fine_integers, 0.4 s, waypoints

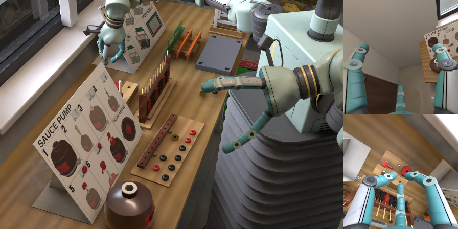R 478 -528 182, 15 -11 -98, -51 -86 2, 23, tips 0 -19 147, 16 10 147, -17 10 146. L 414 253 556, 90 -25 -37, -29 -95 -7, 142, tips 0 82 147, 71 -41 147, -71 -41 147. Base. Camera 727 860 1079, -27 -73 -63, -95 30 6
47756,-52784,18237,29566,-7996,2714,2257,0,-1942,14654,1636,981,14677,-1675,970,14647,41404,25277,55646,24741,-4306,16959,14210,0,8201,14657,7109,-4105,14652,-7109,-4104,14653,0,0,0

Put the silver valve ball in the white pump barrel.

47342,-53879,6151,30299,-8448,24,2311,0,-1977,14657,1660,1005,14689,-1700,994,14660,41381,25285,55658,24747,-4300,16951,14210,0,8202,14656,7110,-4106,14652,-7111,-4105,14652,-4,5,3
